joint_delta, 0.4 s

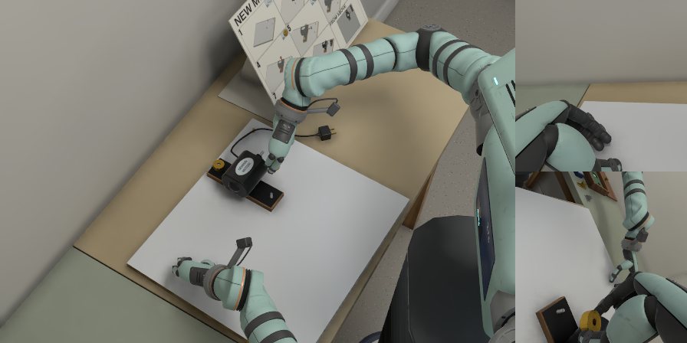R joints 22 61 -16 113 100 -76 -26, 452 -265 116, 23 -7 -97, 25 97 -1, 11, tips 14 22 104, 14 53 105, 5 38 53. L joints 58 20 -63 71 31 -41 105, 586 -67 33, 6 -62 -78, -100 -8 -2, 20, tips 12 -23 104, 17 -55 105, 4 -56 105. Torso joints 224. Base. Camera 393 618 1336, 6 -58 -82, -99 -10 0

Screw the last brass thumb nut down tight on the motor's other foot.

R528443451420562462319489t502517495i502485495m500500500 L502491491472509516490510t500500500i500500500m496481505 B500500500
